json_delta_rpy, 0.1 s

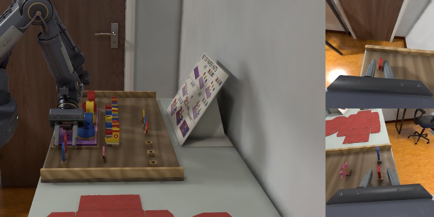R 386 -276 63, 0 -79 -62, -100 0 0, 42. L 386 354 71, 0 71 -71, 100 0 0, 22. Base. Camera 515 -1694 631, 12 95 -30, 99 -11 4

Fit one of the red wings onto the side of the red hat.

{"right": {"grip": 0.02}}
